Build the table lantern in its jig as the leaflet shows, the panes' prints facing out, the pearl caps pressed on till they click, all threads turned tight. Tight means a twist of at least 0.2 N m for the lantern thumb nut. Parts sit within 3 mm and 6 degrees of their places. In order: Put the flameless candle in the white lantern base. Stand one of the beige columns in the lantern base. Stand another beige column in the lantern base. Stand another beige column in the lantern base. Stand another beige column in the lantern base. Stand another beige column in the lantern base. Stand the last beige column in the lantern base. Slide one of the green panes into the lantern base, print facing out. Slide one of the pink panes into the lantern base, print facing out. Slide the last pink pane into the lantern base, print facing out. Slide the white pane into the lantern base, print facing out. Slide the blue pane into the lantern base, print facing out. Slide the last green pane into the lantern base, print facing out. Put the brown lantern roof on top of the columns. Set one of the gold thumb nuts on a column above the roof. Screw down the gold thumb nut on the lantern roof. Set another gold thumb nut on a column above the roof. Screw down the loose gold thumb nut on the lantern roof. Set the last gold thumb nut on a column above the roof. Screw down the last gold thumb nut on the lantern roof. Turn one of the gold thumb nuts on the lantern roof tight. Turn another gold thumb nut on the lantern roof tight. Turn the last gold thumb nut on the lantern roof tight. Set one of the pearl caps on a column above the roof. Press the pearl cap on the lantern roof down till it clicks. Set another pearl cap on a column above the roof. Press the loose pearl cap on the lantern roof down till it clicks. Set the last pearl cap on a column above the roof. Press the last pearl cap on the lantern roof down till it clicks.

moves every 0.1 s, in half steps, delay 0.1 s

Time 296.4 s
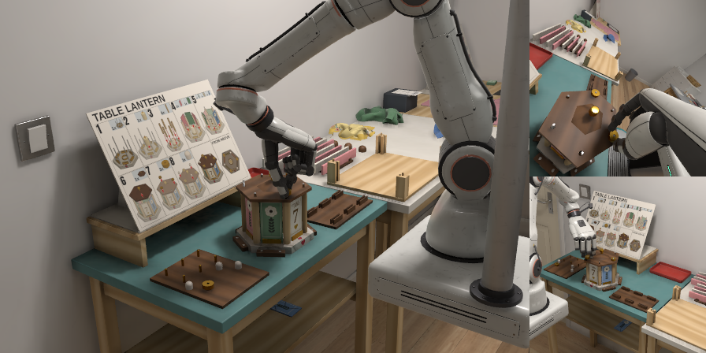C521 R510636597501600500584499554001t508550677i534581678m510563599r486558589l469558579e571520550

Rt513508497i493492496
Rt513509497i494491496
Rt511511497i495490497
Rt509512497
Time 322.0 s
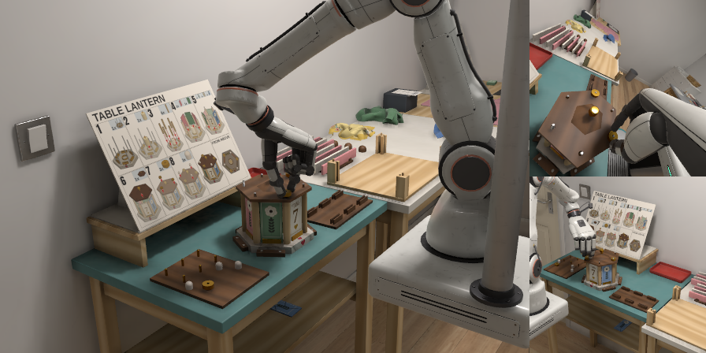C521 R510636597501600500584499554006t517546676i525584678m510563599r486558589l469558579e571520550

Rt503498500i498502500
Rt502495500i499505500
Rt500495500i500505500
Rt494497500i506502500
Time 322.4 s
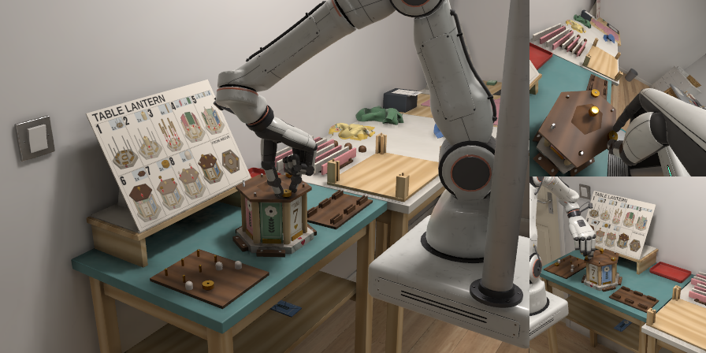C521 R510636597501600500584499554011t521543676i522588678m510563599r486558589l469558579e571520550

R502500500t487502500i512498500
Rt484507500i515493500
Rt488509500i511492500
Rt496509500i504492499
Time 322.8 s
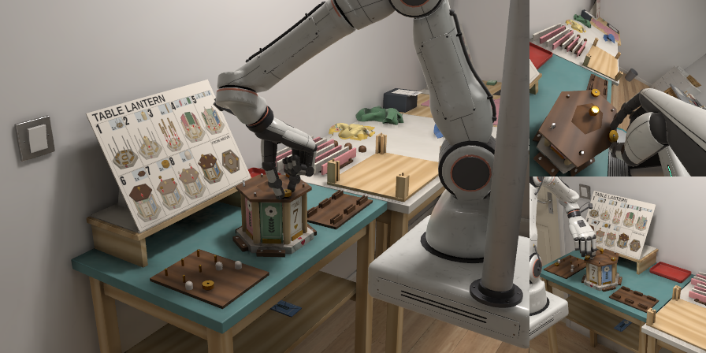C521 R510636596501600500584499554010t509543677i535586678m510563599r486558589l469558579e571520550

Rt505510499i497490498
Rt509511499i494489497
Rt510506500i495492498
Rt509506499i495493497
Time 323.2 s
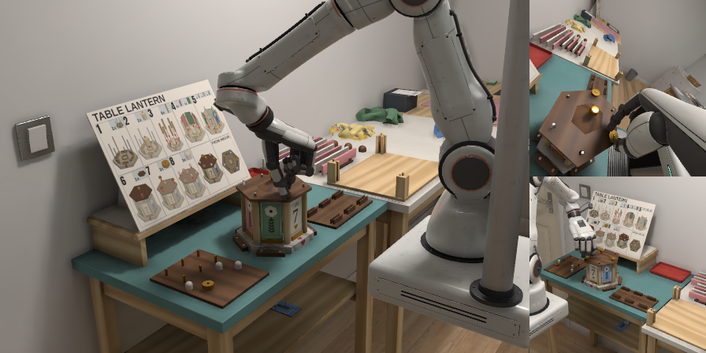C521 R510636597501600500584499554000t506552677i537578678m510563599r486558589l469558579e571520550

Rt510505499i495493497
Rt510505498i494493496
Rt512506498i494493497
Rt513507497i493493496
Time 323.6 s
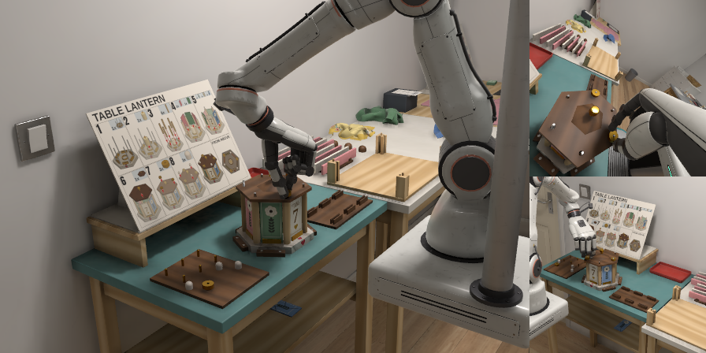C521 R510636597501600500584499554002t509549676i533582678m510563599r486558589l469558579e571520550

Rt513508497i493492496
Rt512510497i494490496
Rt511511497i497489497
Rt504499500i498500500
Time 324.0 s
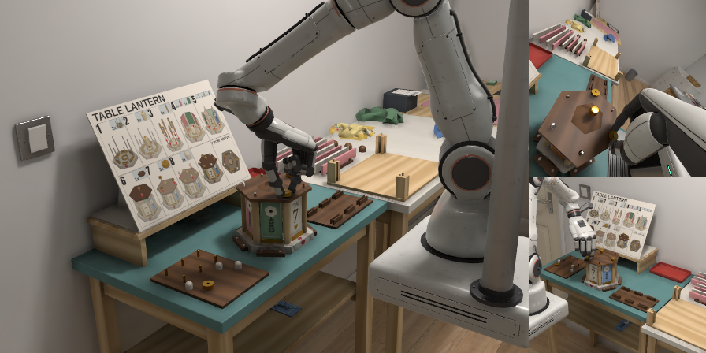C521 R510636596501600500584499554008t519545677i523586678m510563599r486558589l469558579e571520550

Rt501496500i499503500
Rt500495500i500504500
Rt497497500i504502500
Rt490501500i510499500
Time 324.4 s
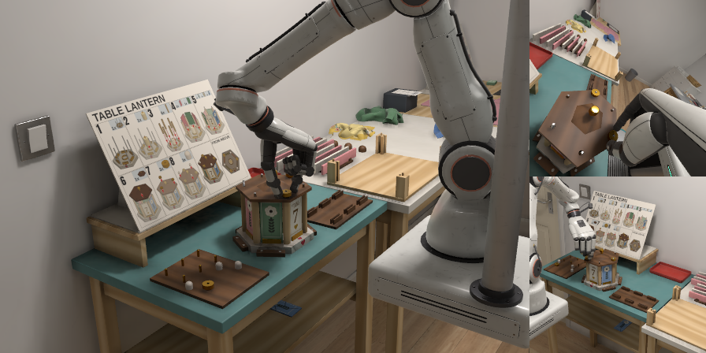C521 R510636596501600500584499554013t521542677i522589678m510563599r486558589l469558579e571520550

Rt484506500i514495500
Rt485509500i514492500
Rt493509499i507492499
Rt502510499i499491498
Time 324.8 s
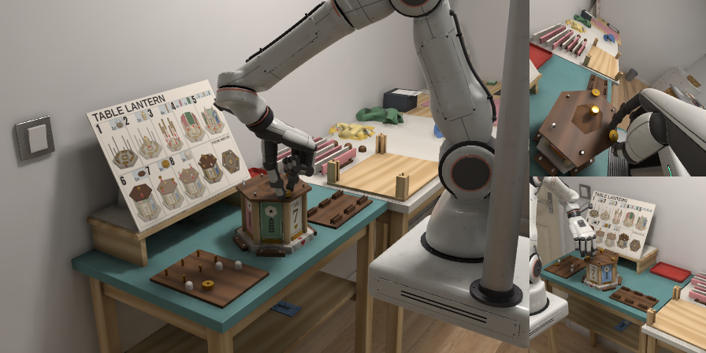C521 R510636597501600500584499554007t505546677i537585679m510563599r486558589l469558579e571520550

Rt508511499i494489497
Rt508510499i494489497
Rt509505500i495493498
Rt510504499
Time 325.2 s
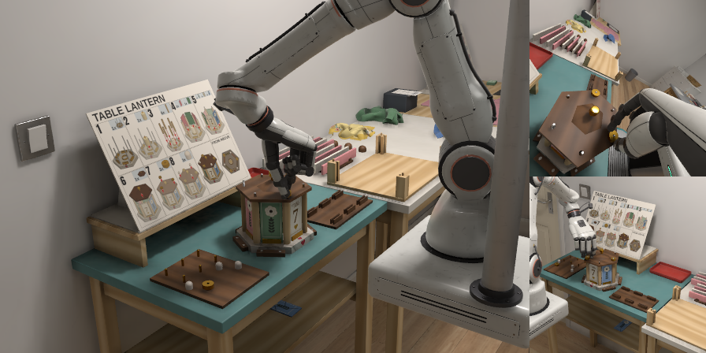C521 R510636597500600500584499554000t506553676i537578678m510563599r486558589l469558579e571520550

Rt511504499i495494497
Rt511505498i494493496
Rt512506498i494493496
Rt512507497i493492496
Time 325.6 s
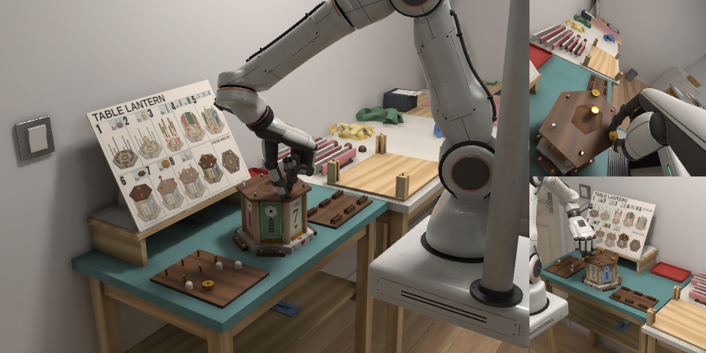C521 R510636597501600500584499554002t511549676i532582678m510563599r486558589l469558579e571520550

Rt512508497
Rt511509497i495490497
Rt510510497i498490497
Rt505497500i498503500
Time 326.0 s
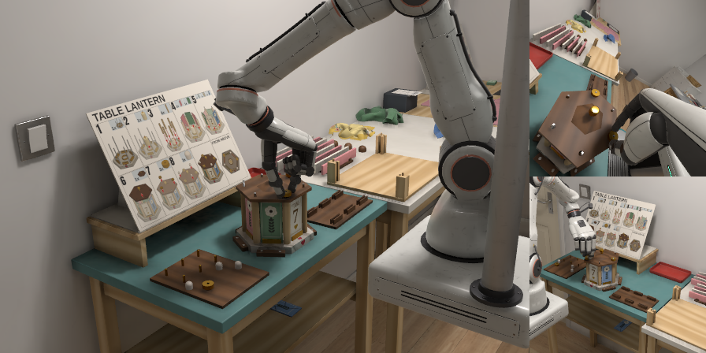C521 R510636597501600500584499554007t518546676i523585678m510563599r486558589l469558579e571520550

Rt503494501i499505500
Rt500494501i501505500
Rt493498500i507502500
Rt486503500i513497500
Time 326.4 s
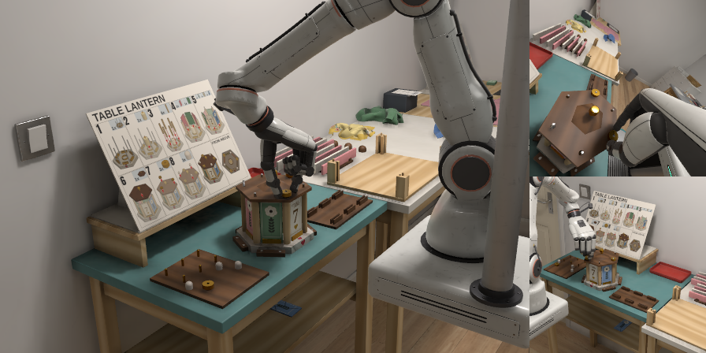C521 R510636596501600500584499554014t520541677i523589678m510563599r486558589l469558579e571520550

Rt484508500i515492500
Rt489509500i510491500
Rt498509499i502491499
Rt506510499i496490498
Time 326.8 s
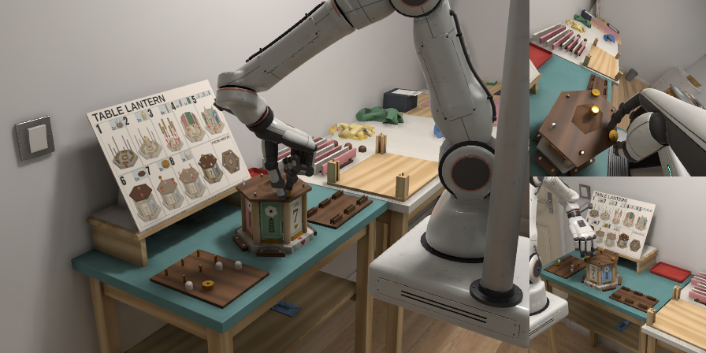C521 R510636596501600500584499554004t504547677i539583678m510563599r486558589l469558579e571520550

Rt509511499i494489497
Rt509506500i495493498
Rt509505499
Rt510505499i495494497
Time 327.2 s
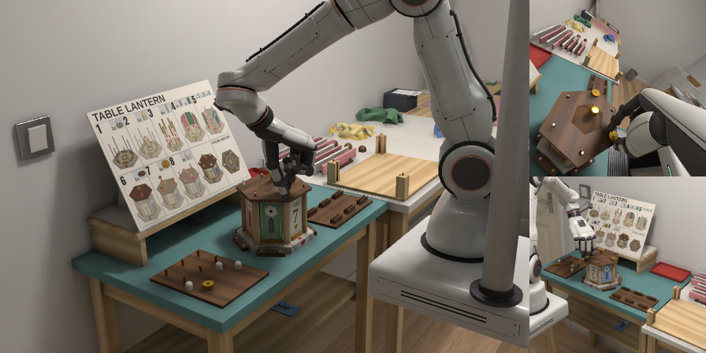C521 R510636597500600500584499554000t507553676i537578678m510563599r486558589l469558579e571520550

Rt511504498i494494496
Rt512505498i493494496
Rt514505498i493493497
Rt514506498i494493497
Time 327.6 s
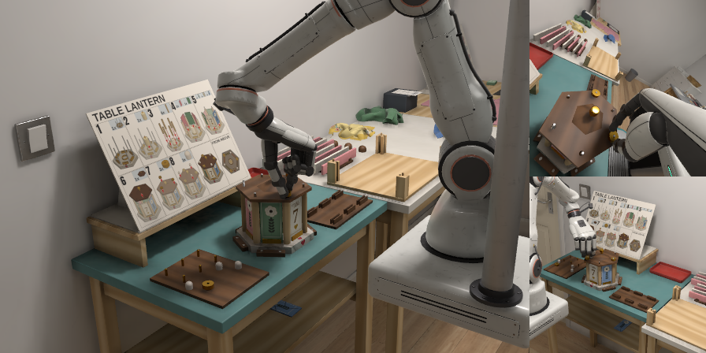C521 R510636597500600500584499555001t509550675i530582678m510563599r486558589l469558579e571520550

Rt514507498i495492497
Rt512508498
Rt507505499i498493498
Rt503496501i499502500
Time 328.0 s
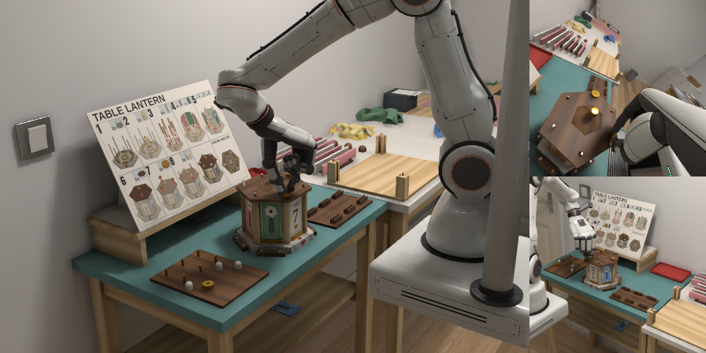C521 R510635597500600500584499555000t521554674i524580677m510563599r486558589l469558579e571520550

Rt501487502i499510501
Rt501487502
Ri499509502
hold
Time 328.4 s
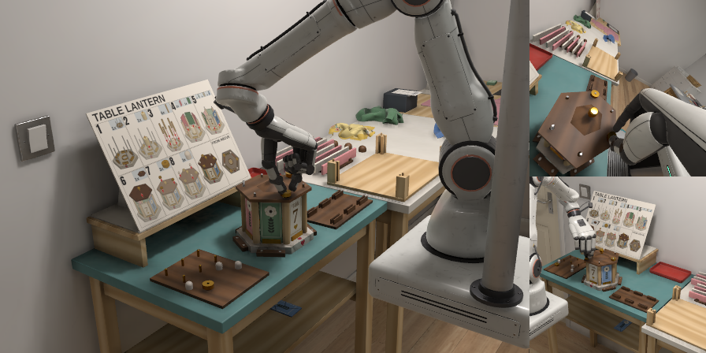C521 R510635597500600500584500554002t521552673i523588677m510563599r486558589l469558579e571520550

hold
Rt500499500
Rt500496502m500499502r500500501
Rt501492503i499501500m499500503r500500503l500500502
Rt500488504m499500503
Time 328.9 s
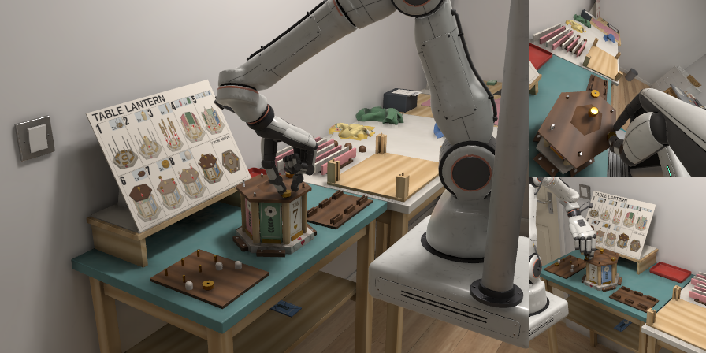C521 R510635597500600500584500554002t521553673i522590678m510563600r486558589l469558579e571520550

R502500500500500500500t501488504i499501500m499500503r499500503l500500502
R500500500t501486504m500500503r499499502l500499502
Rt501485504r500499502
Rt500497501m500499502
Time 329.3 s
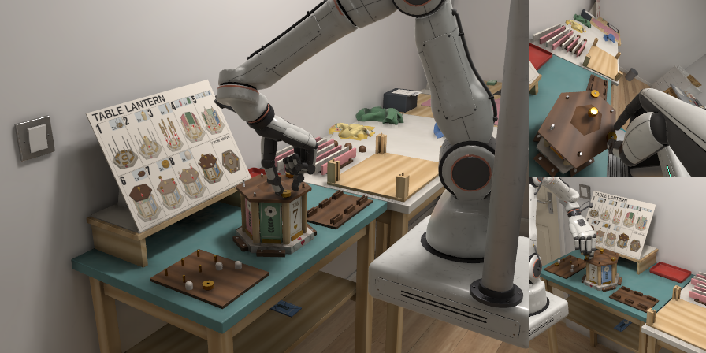C521 R510636596500600500584500554015t522541677i522591678m509563604r486558593l469557582e571520550

Rt500502500l501499501
Rt499504499l501499501
Rt499500499i500502500l501499501
R502502500t500497500i500505500l501499501
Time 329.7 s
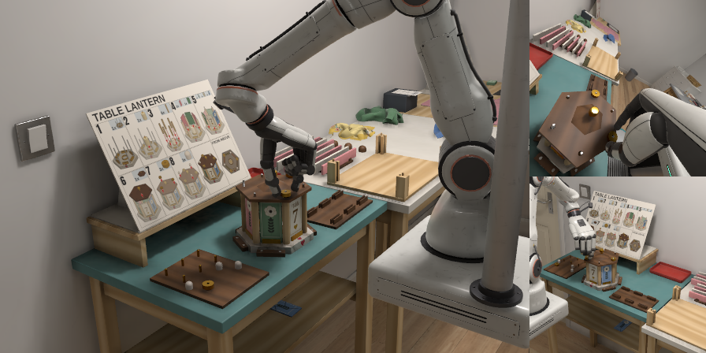C521 R510635597500600500584500554015t522540677i522591678m509562605r486557594l470556584e571520550

R504500500500498500500t500496500
R504476500
R496450494
R480448477500498500500
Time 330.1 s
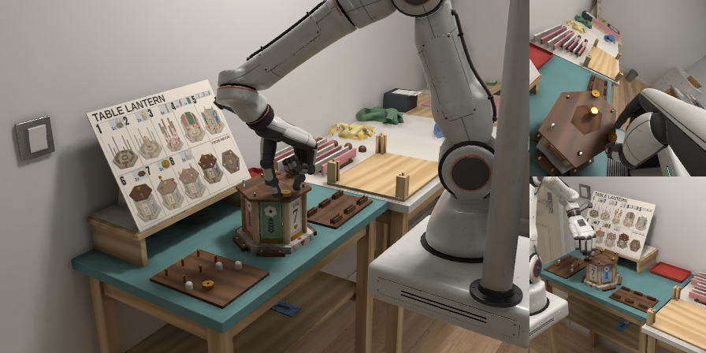C521 R510632596500600500584500555021t521537677i522596678m509562605r486557594l470555584e574519549

R461468457500496500500
R450506445500494498500
R444540440500494498500
R442556438500494500500
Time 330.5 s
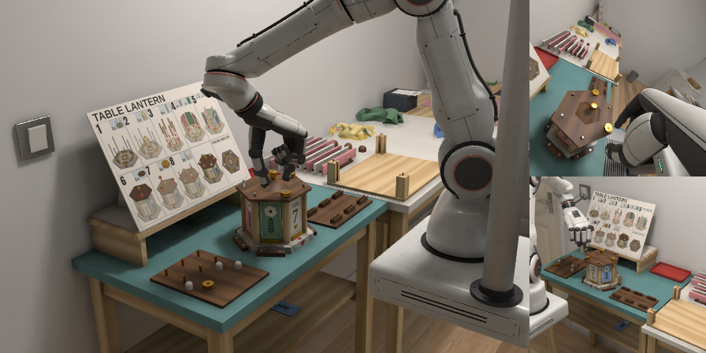C521 R501629587501600501582499558021t521536677i522596678m509562605r486557594l470555584e566522547

R442556438498492502500
R444552438498492502500
R444554436498494502500
R444554438498494504500
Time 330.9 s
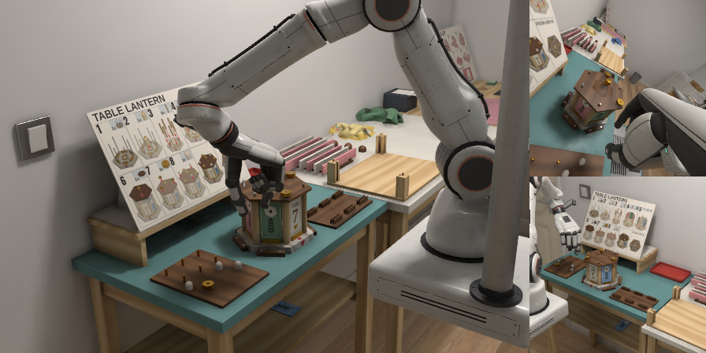C521 R489640575502600501579498561021t521536677i522596678m509562605r486557594l470555584e556527545

R444554438498492504500
R444554438498492502500
R444554438498494502500
R444552440498494504500
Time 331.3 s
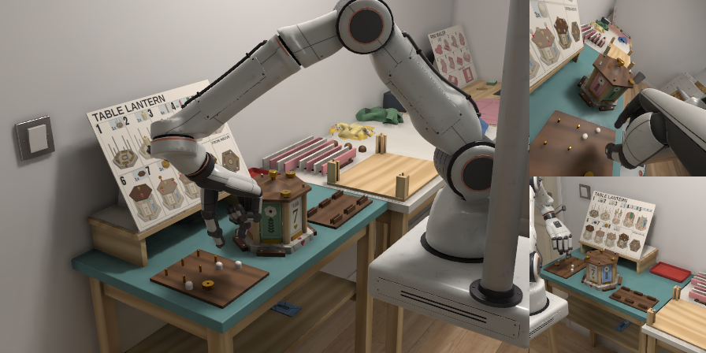C521 R475653560502600501576497565021t521536677i522596678m509562605r486557594l470555584e539539538

R452550445498494504500
R468546464
R485538483498496502500
R496520494
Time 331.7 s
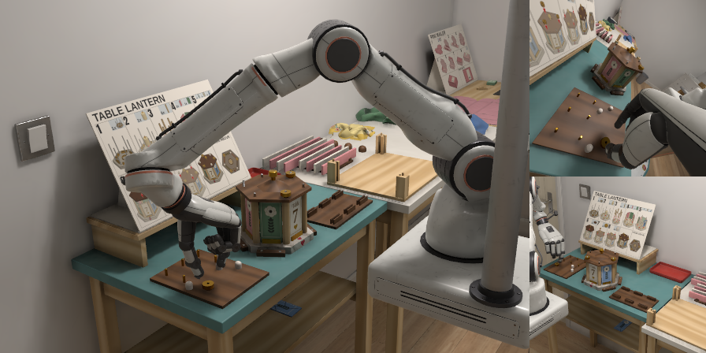C521 R466664550502600501574498568021t521536677i522596678m509562605r486557594l470555584e531547534

R500506498
hold
hold
hold
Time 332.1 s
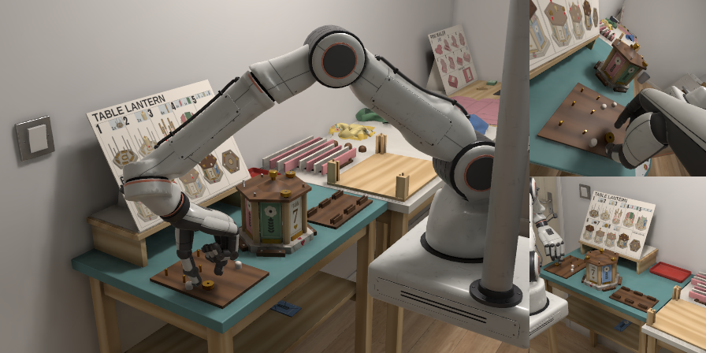C521 R465666549502600501573498568021t521536677i522596678m509562605r486557594l470555584e531548534

hold
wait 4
R502502500
R502508500
R502510500
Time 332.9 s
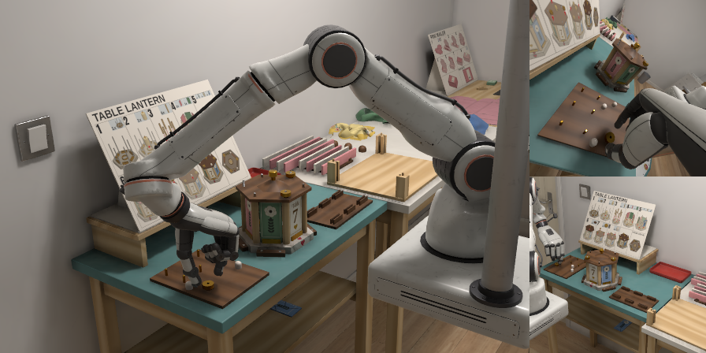C521 R465666549501600500573499568021t521536677i522596678m509562605r486557594l470555584e531548534

R502508500
R502508500
R502508500
R502508500
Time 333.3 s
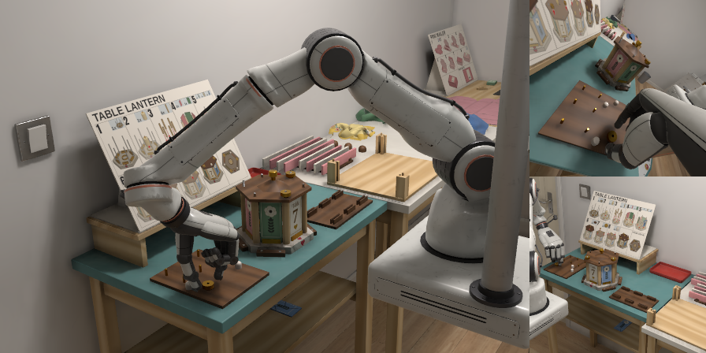C521 R465669549501600500573499568021t521536677i522596678m509562605r486557594l470555584e530549534

R504510500
R504510500
R502506500
R502498500
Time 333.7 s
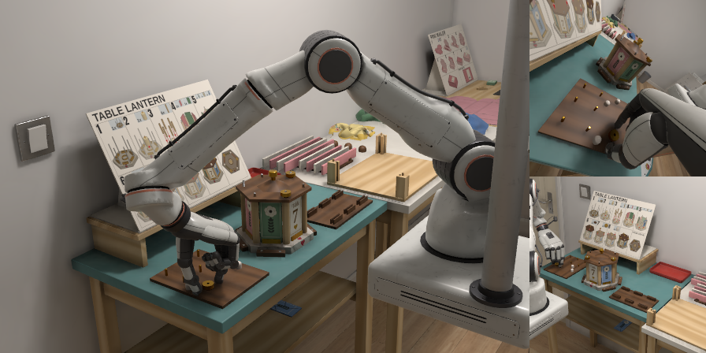C521 R465671549501600500573499568021t521537677i522596678m509562605r486557594l470555584e530550533

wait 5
R504496500500502502500t500504500i499497500
Rt500507500i500494500
R502496502500502500500i500494500
R502498502500504500500t500505500i500493500
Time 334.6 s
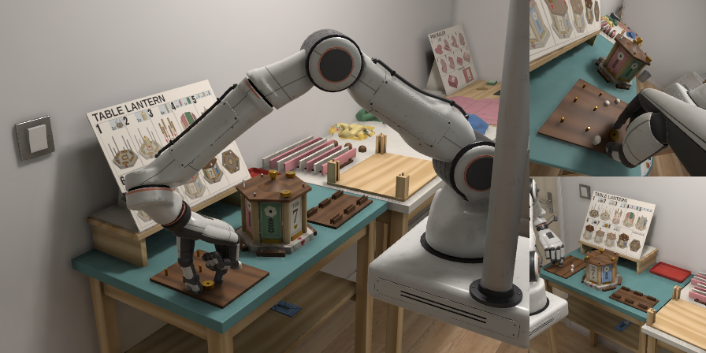C521 R465671549501600500574499568014t521541677i522593678m509561605r486557594l470555584e530550534

R502498500500504500500t500505500i500494500
Ri501493500
R502498500500502500500t500501499i501497499
Rt500504498i501494498m500500499r500500499l500501499
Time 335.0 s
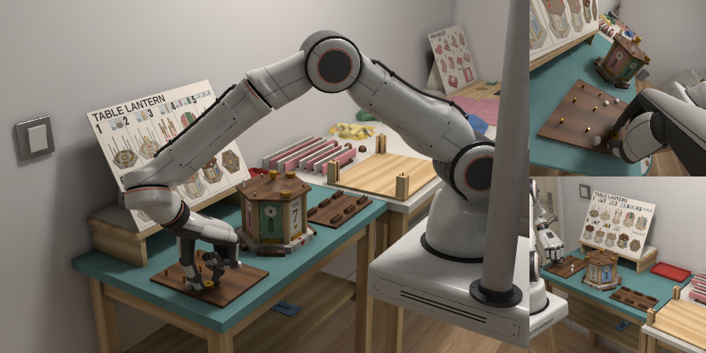C521 R465670549501600500575499566008t521545677i522587679m509562605r486557594l470555584e529550534

R502498500500502500500t501509497i501491497m500500496r500500496l500501497
Rt501511497i501490497m500500495l501500496
Rm500500495r500500496l501501496
Rm500500495r500500496l501501496
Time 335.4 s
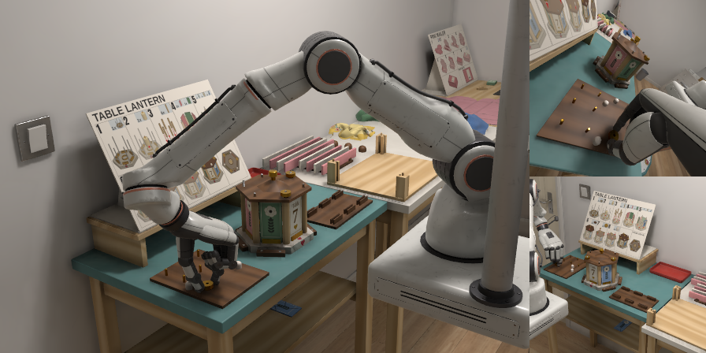C521 R465671549501600500576499565007t521545676i522586678m509562601r486557590l470556581e529550534

Rm500500496r500500496
Rm500500496r500501496l500501497
R504482502m500500496r500501496l500501497
R504456502
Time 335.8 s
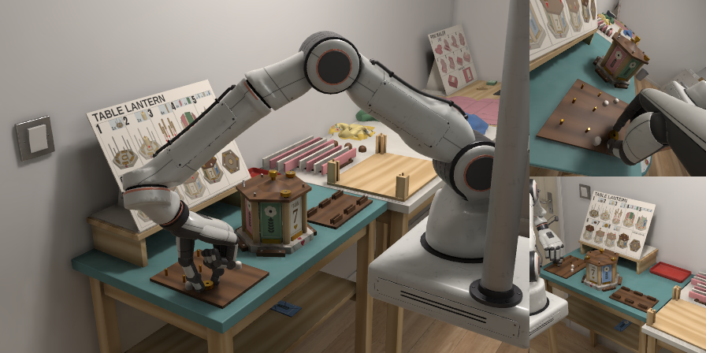C521 R465671549501600500576499565007t521545676i522586678m509562596r486557586l470557577e529550534

R503428508m500500496r499501496l500501497
R507410516m500500496
R512406533
R515412549m500502498r500502498l500501499
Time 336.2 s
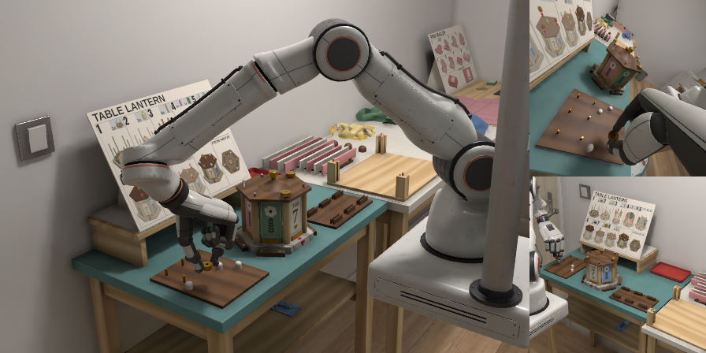C521 R466657551501600500576499565007t521545676i522586678m509562591r486558582l469559574e535544535

R520426565500498500500
R525440582
R528456592m500500499r499502499
R528468596502498498500
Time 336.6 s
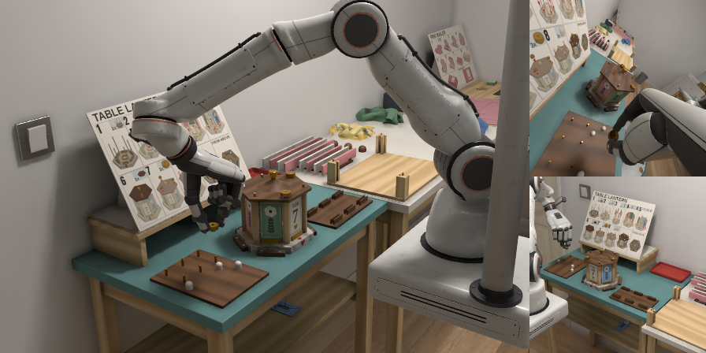C521 R470639567500600499575501566008t521545676i522586678m510564589r486560580l469560573e545534543

R528474598
R529476600
R531476602502498498500
R531476602
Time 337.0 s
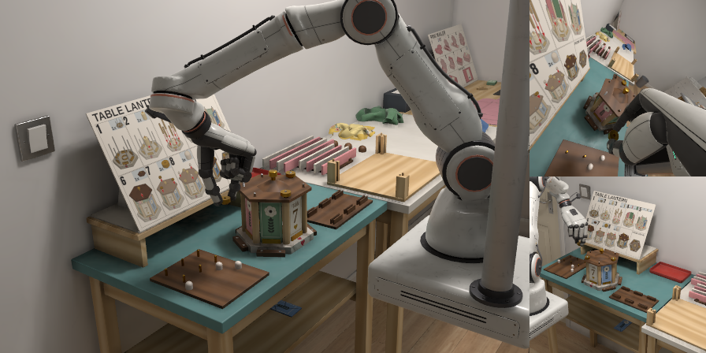C521 R476633589500600499574500567008t521545676i522586678m510564589r485561580l469560572e550530550

R529478600
R528478598502498500500
R525488582
R518506553
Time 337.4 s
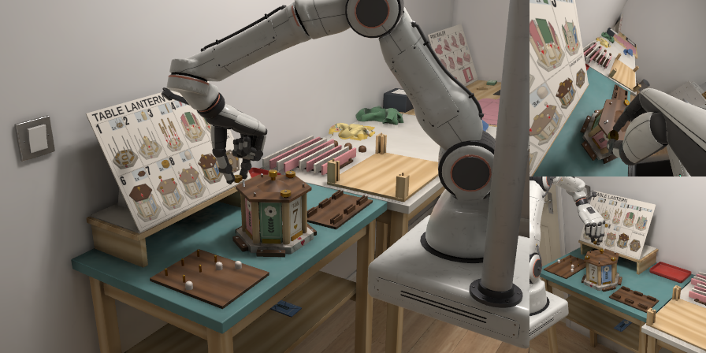C521 R482629610501600499573500568008t521545676i522586678m510564589r485561580l469560572e554529557

R510516527
hold
R502500502
hold
